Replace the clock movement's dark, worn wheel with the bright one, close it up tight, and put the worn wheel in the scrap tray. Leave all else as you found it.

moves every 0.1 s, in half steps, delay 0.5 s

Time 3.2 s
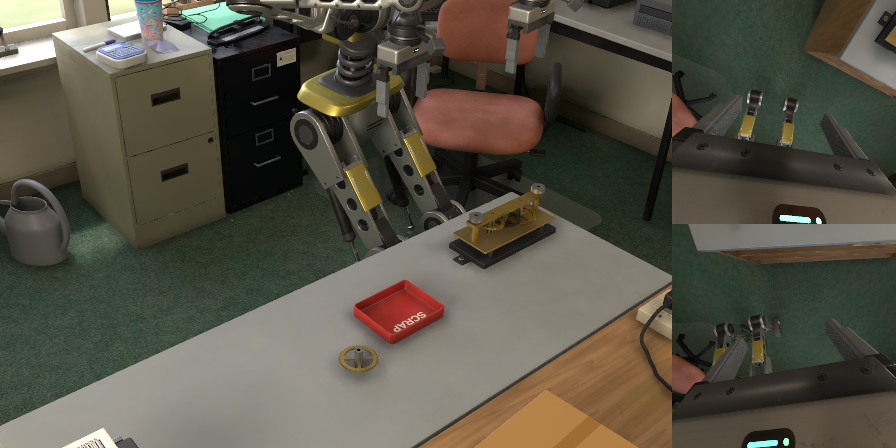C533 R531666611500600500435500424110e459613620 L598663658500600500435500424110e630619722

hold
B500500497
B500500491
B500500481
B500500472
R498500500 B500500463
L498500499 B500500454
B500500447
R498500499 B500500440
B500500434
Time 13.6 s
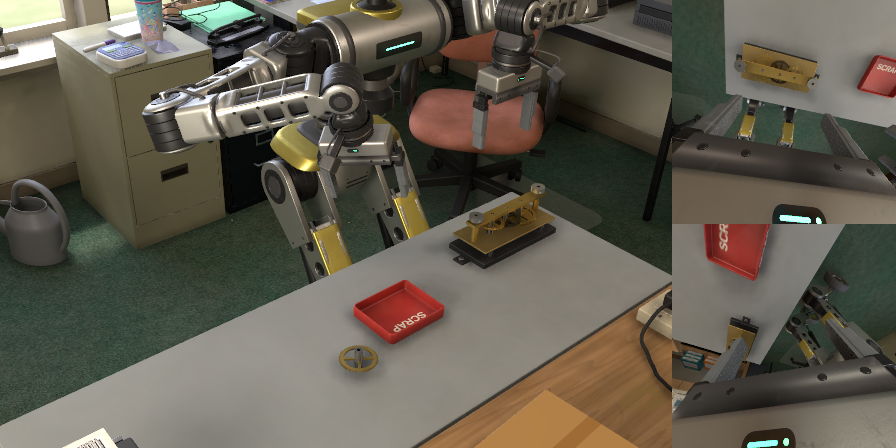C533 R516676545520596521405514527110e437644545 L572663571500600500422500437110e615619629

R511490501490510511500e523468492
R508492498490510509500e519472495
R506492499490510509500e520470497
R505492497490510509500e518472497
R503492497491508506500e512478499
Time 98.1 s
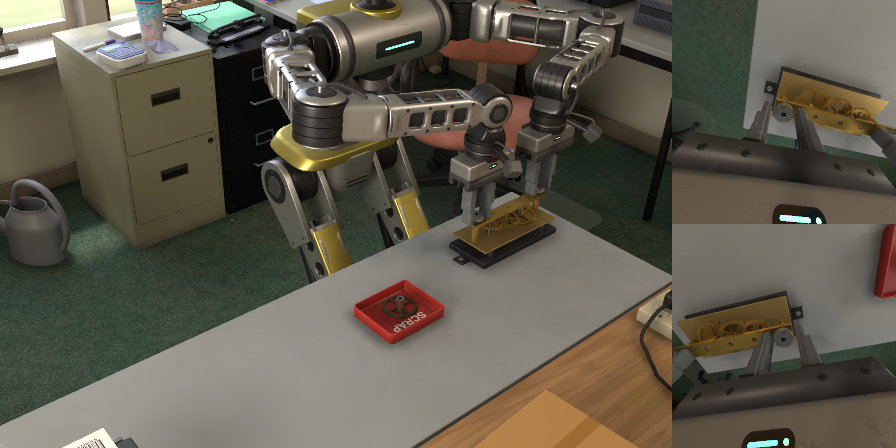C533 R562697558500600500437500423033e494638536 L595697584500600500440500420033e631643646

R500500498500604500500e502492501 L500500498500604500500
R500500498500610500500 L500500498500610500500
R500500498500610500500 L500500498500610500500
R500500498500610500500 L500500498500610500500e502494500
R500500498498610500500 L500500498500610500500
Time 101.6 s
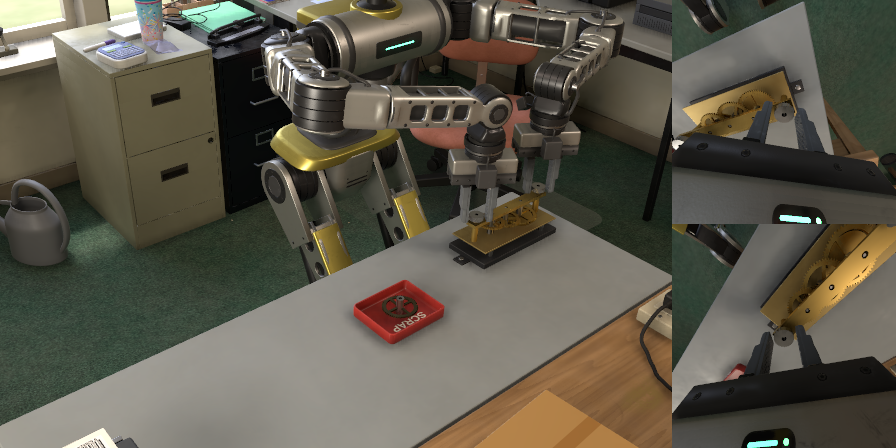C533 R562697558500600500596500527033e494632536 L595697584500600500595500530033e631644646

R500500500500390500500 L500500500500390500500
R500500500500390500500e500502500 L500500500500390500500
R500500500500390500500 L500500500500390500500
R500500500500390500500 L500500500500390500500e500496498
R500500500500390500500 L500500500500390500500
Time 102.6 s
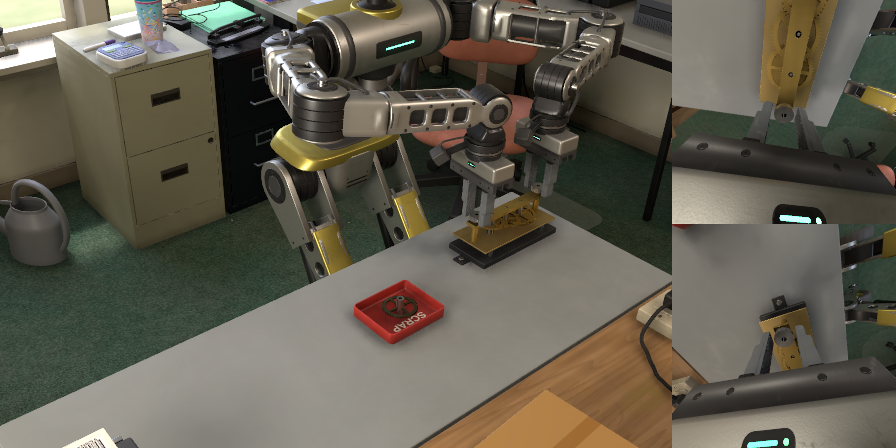C533 R562697558500600500429500571033e494636536 L595697584500600500427500568033e631643646

R500500500500390500500 L500500500500390502500
R500500500500390500500 L500500500500390502500e500496498
R500500500500390500500 L500500500500390500500
R500500500500390500500 L500500500500390500500
R500500500500390500500e500500500 L500500500500390500500
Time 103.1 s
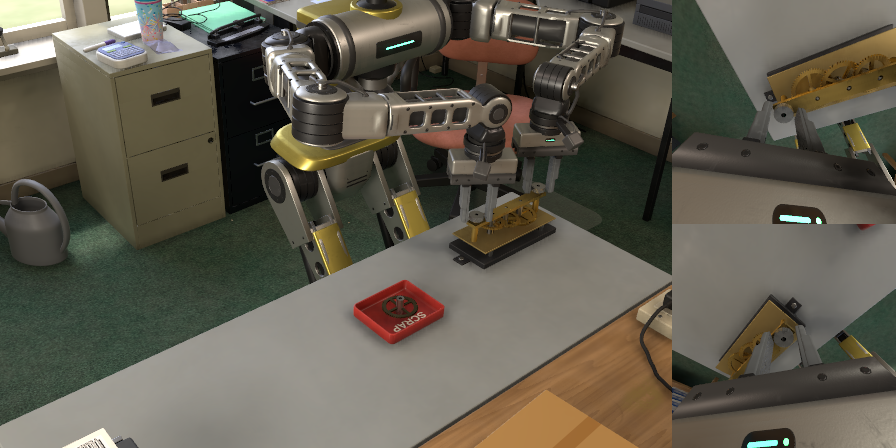C533 R562697558500600500403500474033e494637536 L595697584500600499404500471033e631643647

R500500500500406500467 L500500500500404500467
R500500500500482500500 L498500500500482500500
R500500500500564500500 L500500500500566500500
R500500498500604500500 L500500498500604500500e502494500
R500500498500610500500e502494501 L500500498500610500500
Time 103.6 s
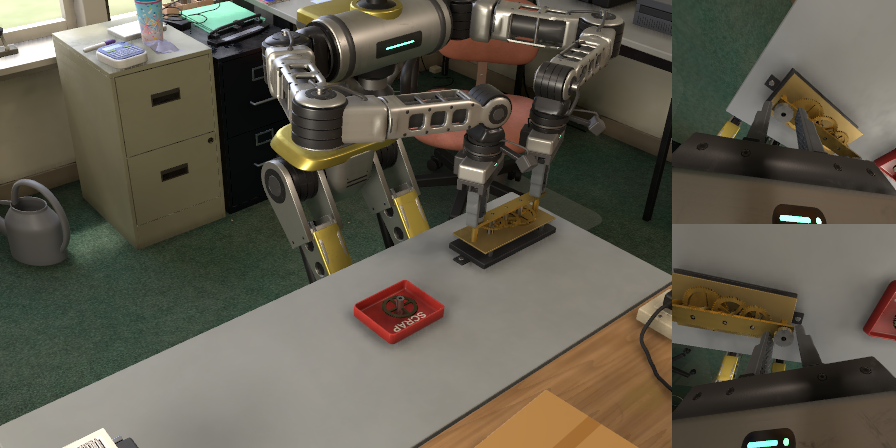C533 R562697558500600500474500403033e493638535 L595697584500600500477500403033e631643646

R500500498500610500500 L500500498500610500500
R500500498500612500500 L500500498500610500500
R500500498500612502500 L500500498500610500500
R500500498500610502500e502490501 L500500498500610500500
R500500498500610500500 L500500498500612500500
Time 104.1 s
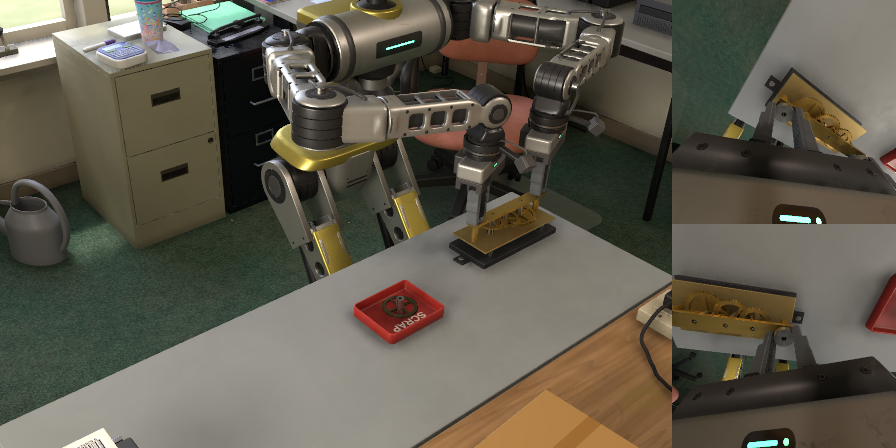C533 R562697558501600500433501426025e493638535 L595697584500600500436500423024e631643646

R500500498498610500500 L500500498500612500500e500494498
R500500498498610500500 L500500498500610500500
R500500498500610500500 L500502500500610500500
R500502498500610500500 L500502500500610500500
R500502498500612500500 L500502500500610500500e500496498
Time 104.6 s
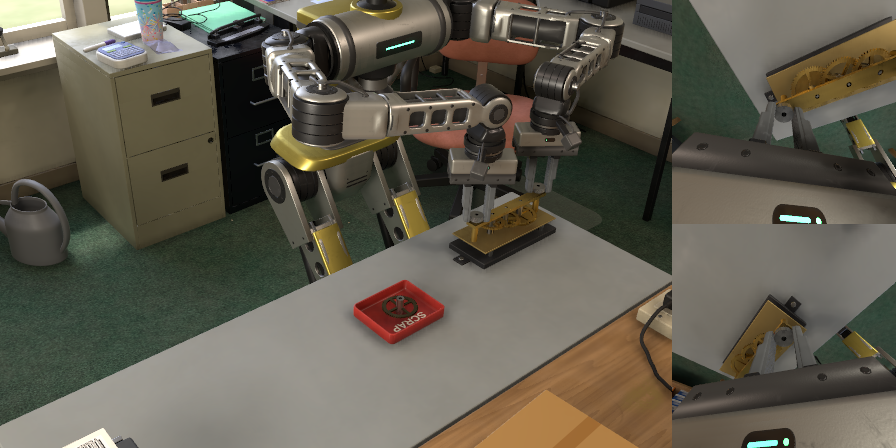C533 R562697558500600500402500521025e494636536 L595697584500600500402500517024e631644646

R498502499500612502500e498490500 L500502500500610500500
R498502499500610502500 L500502500500610500500
R498502499500610502500 L500502500500610500500
R498502499500610500500 L500502500500610500500
R498502499500610500500 L501502498500610500500
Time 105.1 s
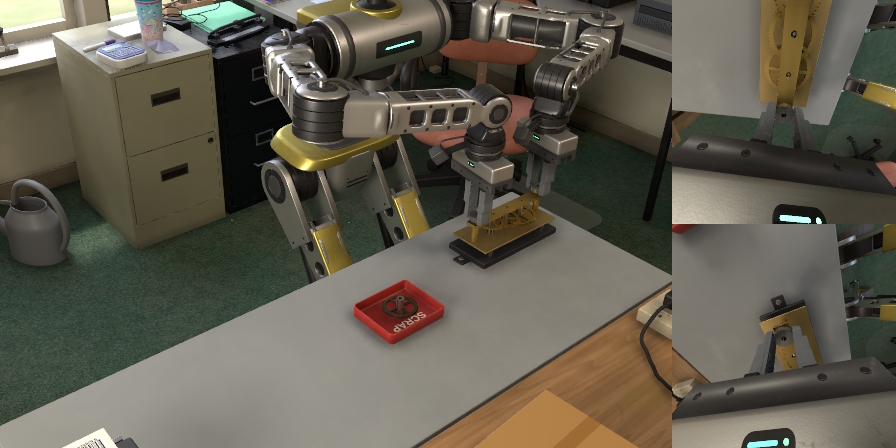C533 R562697558500600500479500598025e494635536 L595697584500600500475500597023e631643646

R498502499500610502500 L500502498500612500500e500496498
R498502500500610502500e505488503 L500502498500610500500
R500502500500610500500 L500502498500610500500
R500502500500610500500 L500502498500610500500
R500502500500604500500 L500502498500604500500
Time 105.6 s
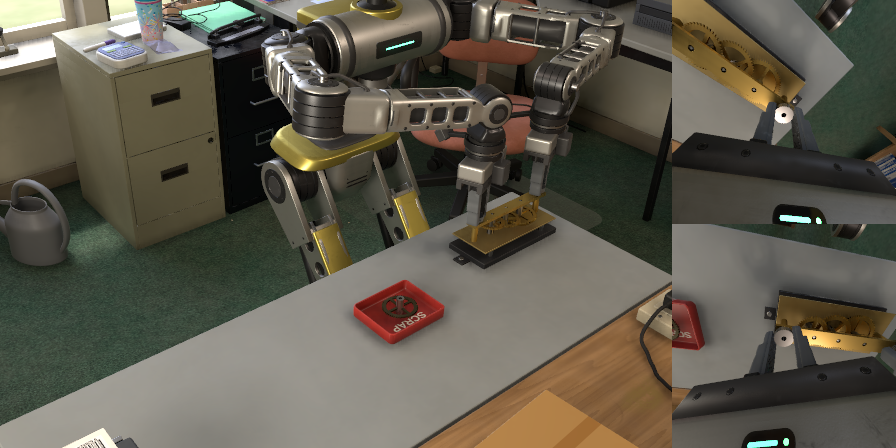C533 R562697558500600500566500575025e494634536 L595697584500600500563500577023e631644646

R500502500500564500500 L500502498500566500500
R500502500500522500500
hold
hold
R500502500500454500510 L499502496500454500510e500494498
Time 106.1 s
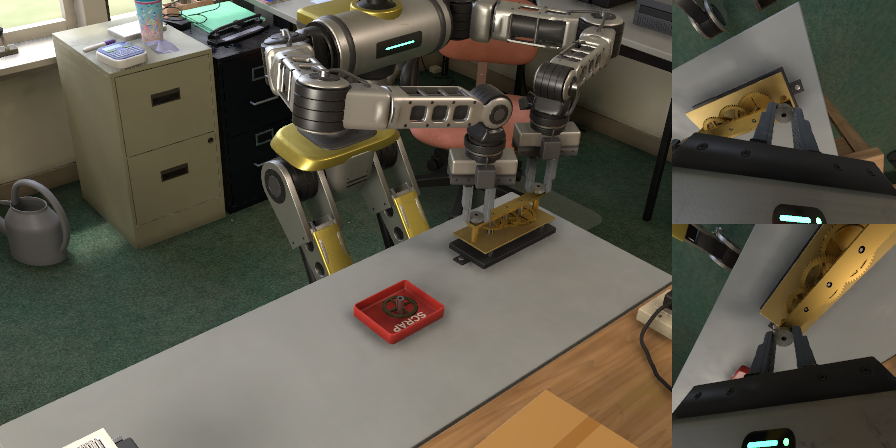C533 R562697558500600500598500483025e494632536 L595697584500600500599500486023e631644646

R500502500500406500509 L499502496500408500500
R500500500500390500500 L500502498500390498500
R500500500500390500500 L500500500500388498500
R500500500500390500500 L500498500500388500500e502496501
R500500500500390500500e500504500 L500500500500390500500
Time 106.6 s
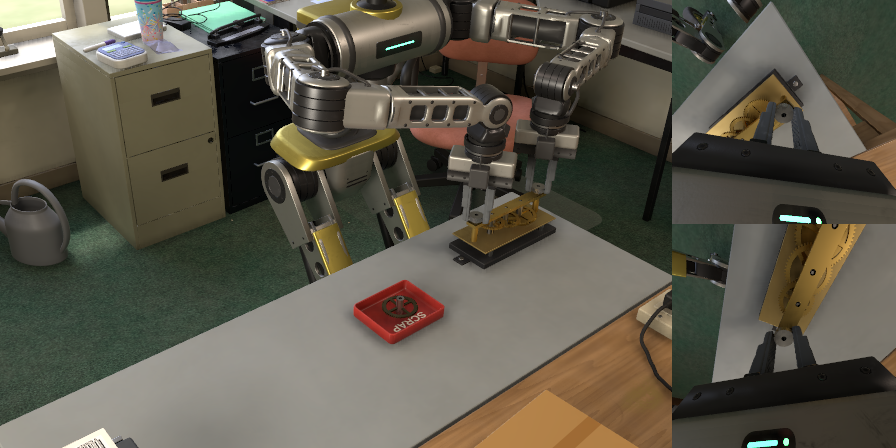C533 R562697558500600500599500486030e494632536 L595697584500600500599500489028e631643646

R500498500500390500500 L500500502500390500500
R500498500500390500500 L498498500498390500500
R500500500500390500500 L500500500500390500500
R500502500500390500500e500502500 L500500500500390500500e500498500
R500502500500390500500 L500500500500390500500
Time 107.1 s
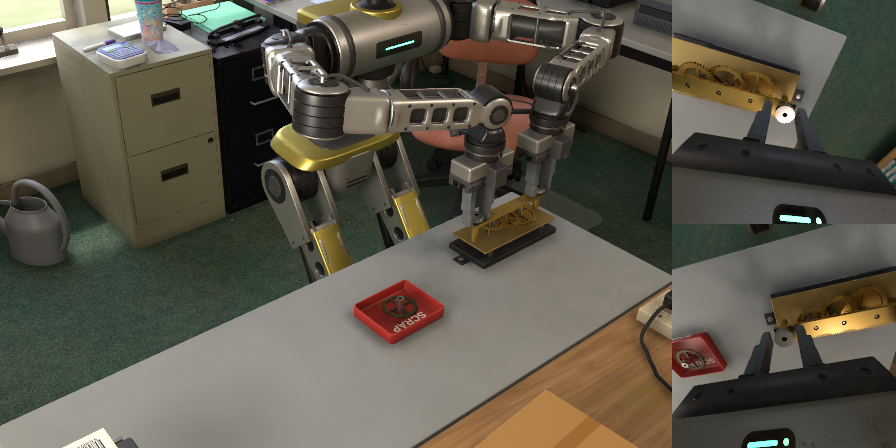C533 R562697558500600500562500578034e494634536 L595697584500600500559499581033e631643646

R500500500500390500500 L500500500500390500500
R500500500500390500500 L500500500500390500500e500498498
R500500500500388500500 L500500500500390500500
R500500500500388500500 L500500500498390500500
R500500500500390500500 L500500500498390500500
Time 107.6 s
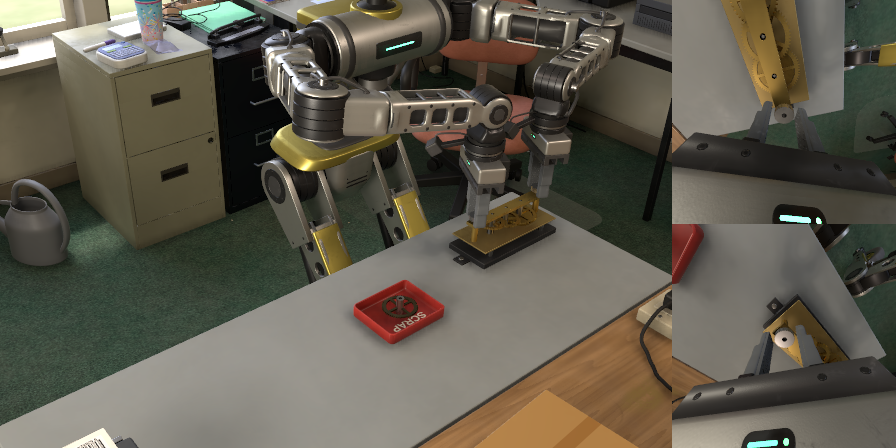C533 R562697558500600500464500593034e494635536 L595697584500600500461500592033e631643646

R500500500500390500500e500498500 L500500500500388502500e502498500
R500500500500390502500 L500500500500388502500
R500500500500390500500 L500500500500390500500
R500500500500390500500 L500500500500390500500e502494500
R500500500500390500500 L500500500500390500500
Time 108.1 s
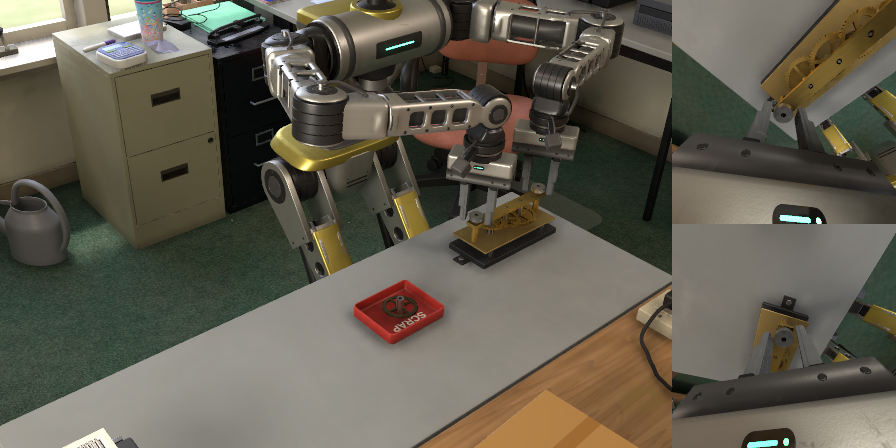C533 R562697558500600500401501515034e494637536 L595697584500600499401500512033e631644646

R500500500500390500500 L500500500500390500500
R500500500500390500500 L500500500500390500500
R500500500500406500467 L500500500500406500467
R500500500500482500500 L500500500500482500500
R500500498500564500500e502492501 L500500498500564500500e500496502
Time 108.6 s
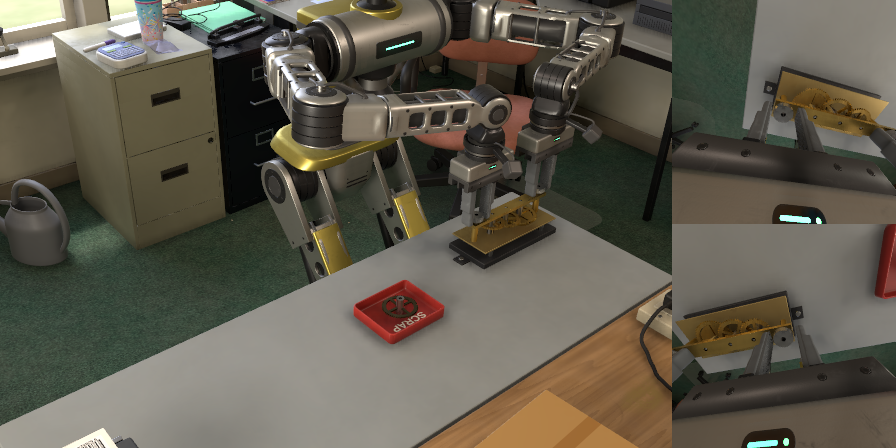C533 R562697558500600500445500416034e494637535 L595697584500600500448500414033e631643646

R500500498500604500500 L500502498500604500500
R500500498500610500500 L500502498500612500500
R500500498500610500500 L500502498500610500500
R500500498500610500500 L500502498500610500500e502494501
R500500498500612500500 L500502498500610500500
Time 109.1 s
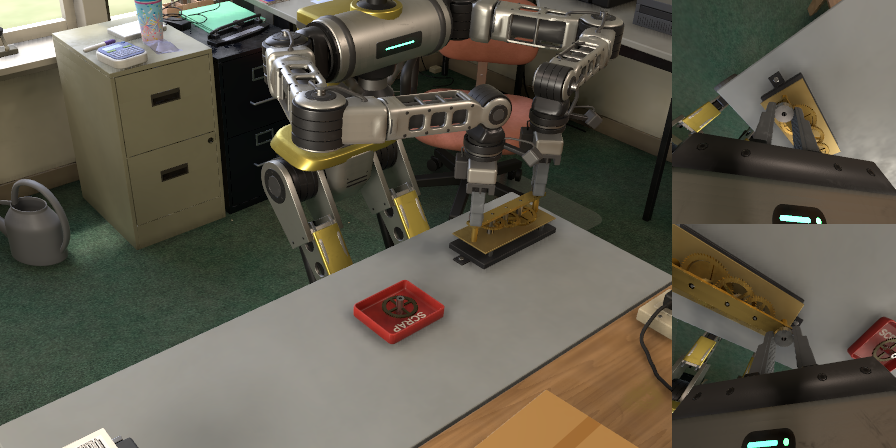C533 R562697558501600500469500405024e493638535 L595697584500600500472500404023e631643646

R500500498500612500500e502490501 L500502498500610500500
R500500498500610500500 L500502498500610500500
R500500498500610500500 L500502498500610500500
R500500498500610500500 L500502498500612500500
R500500498500610500500 L500502498500612500500
